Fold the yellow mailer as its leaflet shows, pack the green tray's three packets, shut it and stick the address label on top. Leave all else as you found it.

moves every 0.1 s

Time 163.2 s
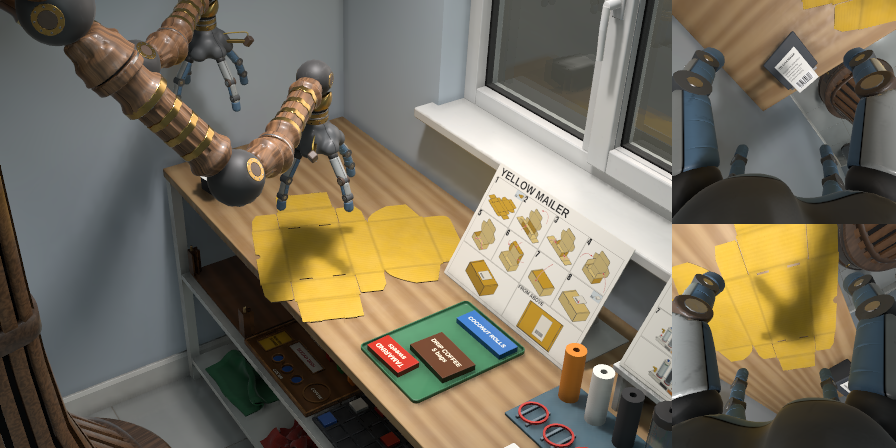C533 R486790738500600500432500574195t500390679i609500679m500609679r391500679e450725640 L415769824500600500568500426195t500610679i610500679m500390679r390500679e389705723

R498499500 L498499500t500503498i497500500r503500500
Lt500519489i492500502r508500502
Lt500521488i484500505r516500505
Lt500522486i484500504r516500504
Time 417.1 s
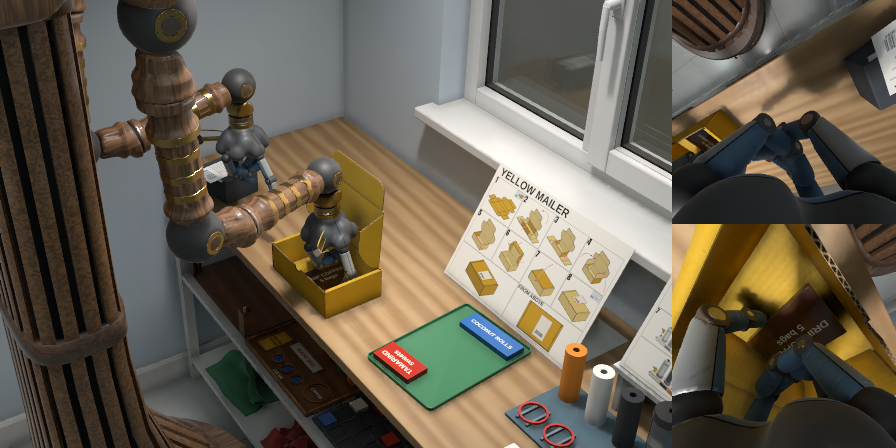C533 R495836713506600504445500583086t500454678i474496612m500560680r525511614e431748626 L440809769500600500425500566066t500476642i475502600m501391679r526489609e355748709

R500475499t500500499m500503500
R500462499m500503499
R497455497t500501499
R485462485t500501499
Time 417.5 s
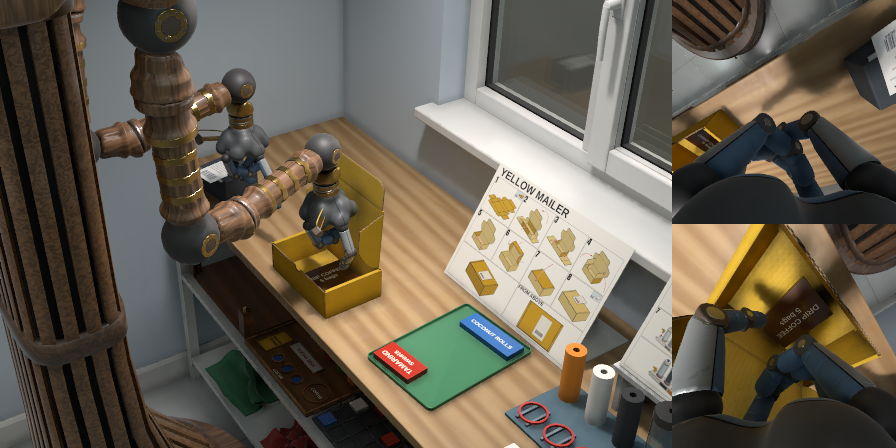C533 R494818711507600505445500584090t500454677i474496612m500563680r525511614e429749625 L440809769500600500425500566066t500476642i475502600m501391679r526489609e355748709

R475474470m500502499
R474486456
R481495447e453495478
R498500443
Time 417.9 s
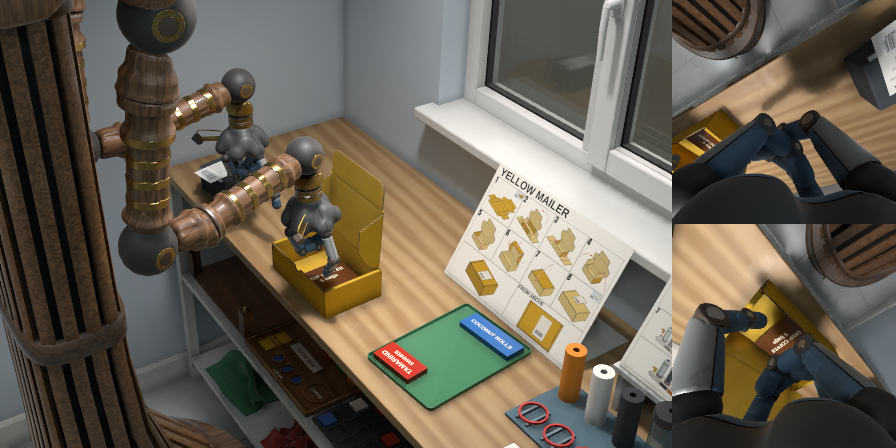C533 R486813692506600505445500583090t500455676i474496612m500565679r525511614e411748615 L440809769500600500425500566066t500476642i475502600m501391679r526489609e355748709

R514502443
R523502444
R526501445
R534500453499500500500
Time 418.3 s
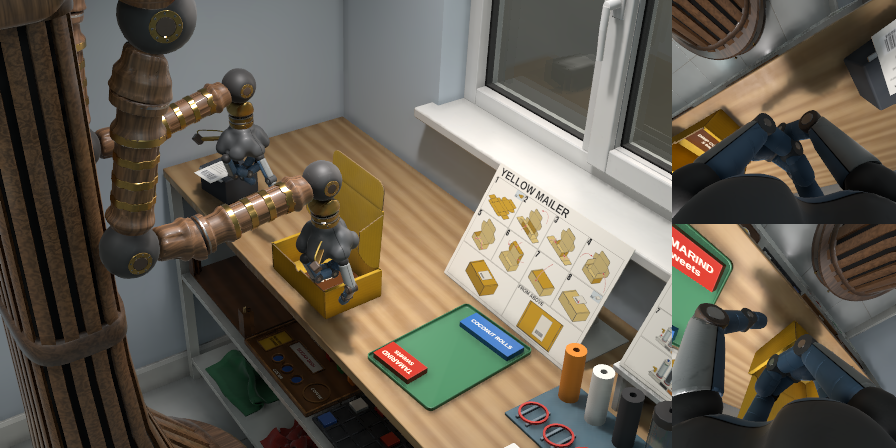C533 R495814670506600505445499583090t500455676i474496612m500565679r525511614e403746611 L440809769500600500425500566066t500476643i475502599m501391679r526489609e355748710

R543501464
R552501478498499501500
R558500490
R560499496499499501500
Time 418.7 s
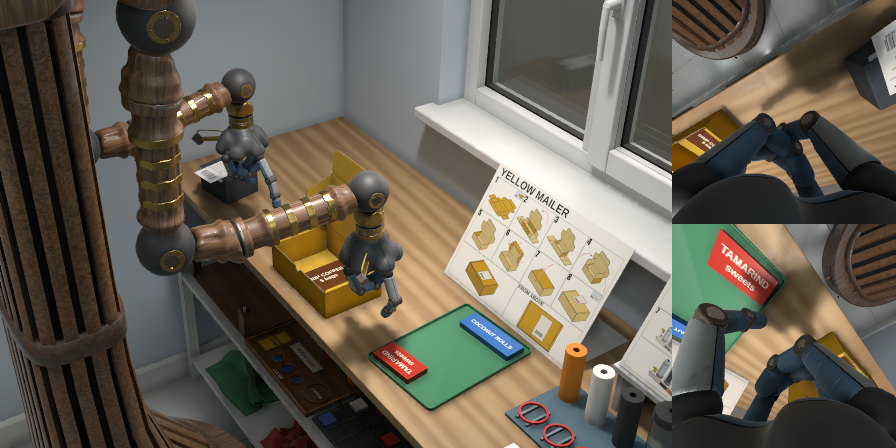C533 R517814660504600503444500583090t500455676i474496612m500565679r525511614e419748616 L440809769500600500425500566066t500476642i475502600m501391679r526489609e355748710

R559499497499499501500
R559499496499499500500
R559499496499499500500
R559499496499499500500
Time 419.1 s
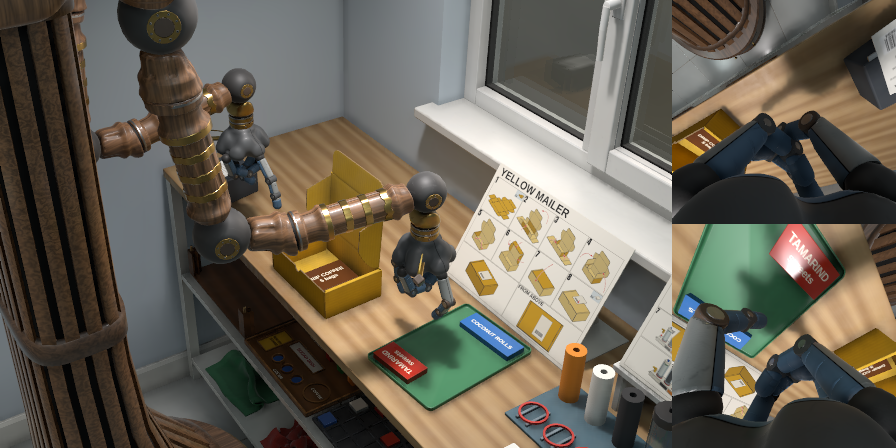C533 R547815659502600502442499582090t500455676i474496612m500565679r525511614e443747624 L440809769500600500425500566066t500476642i475502600m501391679r526489609e355748709

R559499496499499500500
R559499496499499500500 L499500500
R559499496499499500500
R555503497499499500500
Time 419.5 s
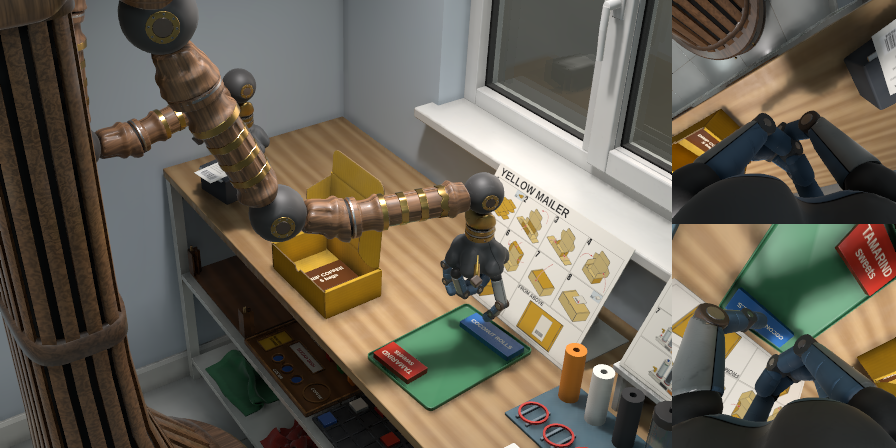C533 R574815657499600501441499581090t500455676i474496612m500565679r525511614e470739631 L440809769500600500425500566066t500476642i475502600m501391679r526489609e354748709

R547509498499499499500
R527517498
R507521499
R498515500
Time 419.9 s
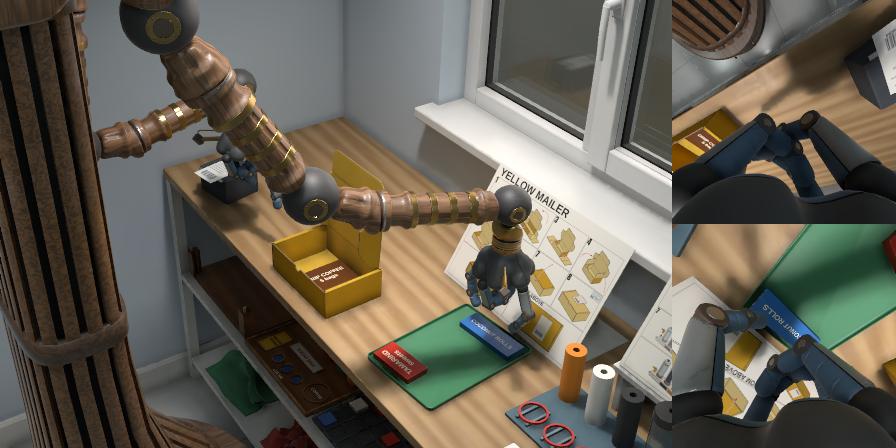C533 R584823656499600500440499580090t500455676i474496612m500565679r525511614e485731633 L440809769500600500425500566066t500476642i475502600m501391679r526489609e354748709

hold
hold
hold
hold
